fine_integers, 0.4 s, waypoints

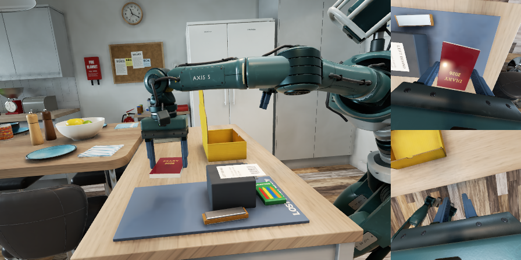R 441 -90 172, 22 16 -96, 61 -79 1, 30. L 472 601 118, -1 0 -100, 88 48 -1, 74. Base. Camera 103 1003 328, 55 -80 -23, -83 -56 -6
44125,-8973,17151,-28730,-9863,-3984,2979,47212,60139,11795,-15946,-26920,37,7394,0,0,0

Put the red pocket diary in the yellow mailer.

44117,-8963,17112,-28733,-9863,-3980,2979,44808,52586,12109,-21556,-22707,35,6278,11,-10,4
